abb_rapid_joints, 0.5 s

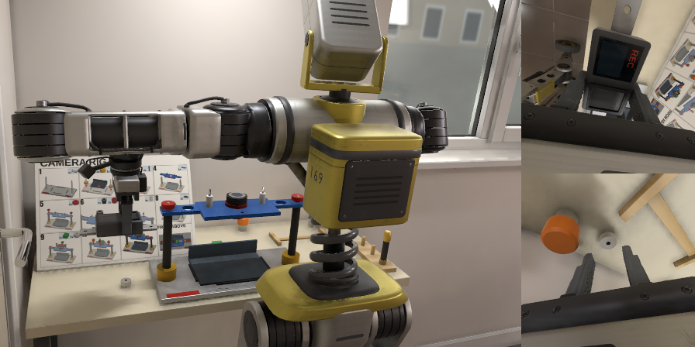R joints 69 31 -101 40 -66 50 123, 594 -283 49, 20 28 -94, -82 57 0, 40. L joints 86 96 -100 131 -99 79 -54, 279 373 203, 0 0 -100, 100 0 0, 58. Torso joints 478. Base. Camera -772 477 668, 88 -36 -30, -35 -93 8
T_ROB_R: MoveAbsJ [69.4,31.3,-100.7,39.6,-66.1,50.3,123.0], vmax, fine, tool0;
T_ROB_R: g_MoveTo 40.5;
T_ROB_L: MoveAbsJ [86.1,96.2,-100.3,130.9,-99.4,79.0,-54.1], vmax, fine, tool0;
T_ROB_L: g_MoveTo 57.8;
Set_torso [478.3];
Set_base [0.0,0.0,0.0];

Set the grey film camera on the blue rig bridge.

T_ROB_R: MoveAbsJ [69.3,31.3,-100.6,39.5,-66.1,50.2,123.0], vmax, fine, tool0;
T_ROB_L: MoveAbsJ [93.5,82.2,-87.4,137.9,-85.4,93.8,-33.9], vmax, fine, tool0;
T_ROB_L: g_MoveTo 47.8;
